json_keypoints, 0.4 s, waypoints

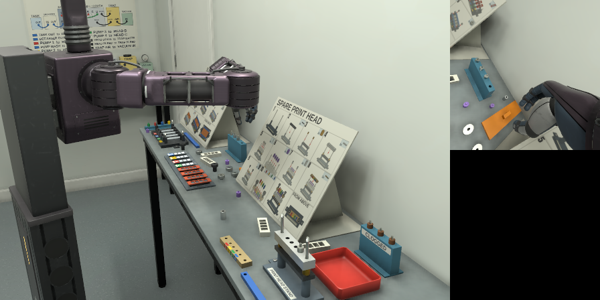R 535 -70 184, 0 -1 -100, 99 12 0, 26, tips 13 20 104, 20 59 105, 5 59 105, -9 34 56, -18 33 50. Base. Camera -289 -1178 559, 53 79 -33, 82 -57 -3
{"arm": {"points": [534.3, -68.4, 304.3, 511.9, -72.4, 184.3, 557.6, -66.9, 184.4], "thumb": [12.6, 19.9, 104.2], "index": [19.5, 58.6, 105.2], "middle": [5.4, 58.6, 105.5], "ring": [-8.6, 34.1, 55.6], "little": [-18.1, 32.6, 49.9]}, "base": [0.0, 0.0, 0.000]}

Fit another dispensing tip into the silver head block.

{"arm": {"points": [604.7, 65.3, 231.3, 582.0, 62.6, 111.3, 627.7, 66.7, 111.4], "thumb": [12.7, 19.7, 104.4], "index": [19.9, 59.2, 105.2], "middle": [5.8, 58.6, 105.5], "ring": [-8.6, 34.1, 55.5], "little": [-17.4, 32.5, 49.4]}, "base": [-0.2, -0.1, 0.000]}
